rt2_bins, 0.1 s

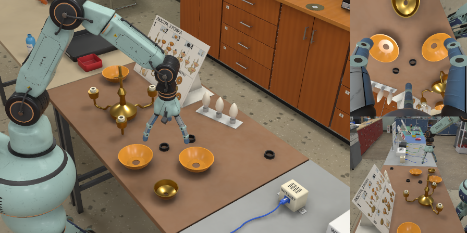R 229 -400 186, 0 1 -100, 1 100 1, 142, tips 0 -82 147, 71 41 147, -71 41 147. Base. Camera -790 -1125 1150, 67 46 -58, 56 -83 0

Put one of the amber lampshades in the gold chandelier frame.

0 138 118 116 128 128 128 0 128 128 128 128 128 128 128 128 128 128 128 128
